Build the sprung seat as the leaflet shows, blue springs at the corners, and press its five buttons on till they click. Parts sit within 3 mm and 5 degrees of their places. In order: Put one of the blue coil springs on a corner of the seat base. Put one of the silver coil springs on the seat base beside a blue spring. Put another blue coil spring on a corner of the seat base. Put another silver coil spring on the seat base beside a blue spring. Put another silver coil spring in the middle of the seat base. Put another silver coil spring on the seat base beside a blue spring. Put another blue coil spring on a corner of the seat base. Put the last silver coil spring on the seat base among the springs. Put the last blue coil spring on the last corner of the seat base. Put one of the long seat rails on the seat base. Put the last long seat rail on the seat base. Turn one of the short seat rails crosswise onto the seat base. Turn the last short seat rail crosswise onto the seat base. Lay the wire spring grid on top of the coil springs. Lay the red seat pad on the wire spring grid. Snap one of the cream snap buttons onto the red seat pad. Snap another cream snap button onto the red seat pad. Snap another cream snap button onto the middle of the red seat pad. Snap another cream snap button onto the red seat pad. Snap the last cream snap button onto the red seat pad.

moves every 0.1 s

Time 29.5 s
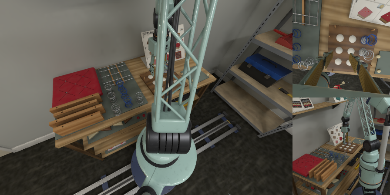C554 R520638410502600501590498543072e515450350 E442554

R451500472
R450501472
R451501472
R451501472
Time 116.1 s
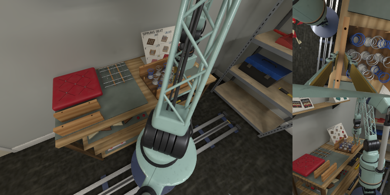C554 R551647388500600500453500588021e537451349 E442554

R500499500
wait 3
R500500500500500500510
R500500500500500500508
hold
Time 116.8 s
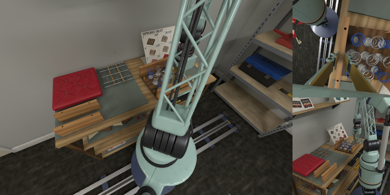C554 R551647388500600500453500588022e537451349 E442554

hold
hold
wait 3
R500498500
R500494500
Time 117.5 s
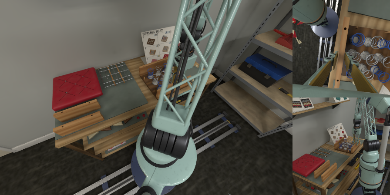C554 R551646388500600500453500588029e537451348 E442554

R498484499
R494476499500500500504
R483474499
R470479499
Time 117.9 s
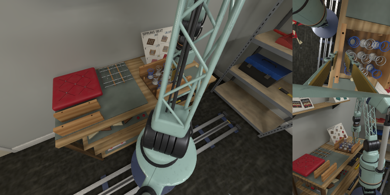C554 R546636387500600500453500588033e532446338 E442554

R457488498
R450495497500501501500
R446500497
R446500496
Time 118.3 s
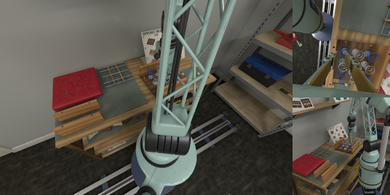C554 R525634387502600500454501589033e520444334 E442554

R446501495
R447501494
R447500493
R446500492499501504500
